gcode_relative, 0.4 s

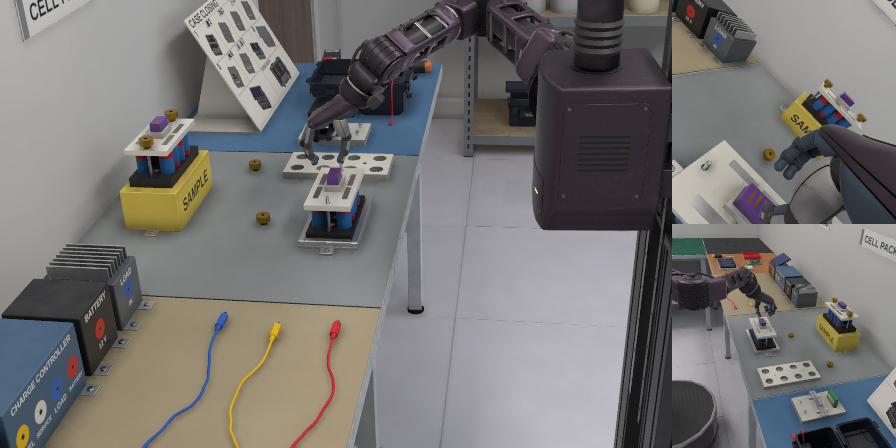R 462 -250 916, 3 1 -100, 100 2 3, 32, tips 12 17 104, 20 62 105, 5 62 105, -8 34 55, -18 33 50. Base. Camera 250 1231 1562, 12 -88 -46, -99 -11 -5

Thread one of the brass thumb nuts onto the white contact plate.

G91 G1 X-0.7 Y-1.6 Z-0.1
M100 (base) -13.9 -90.1 10.8
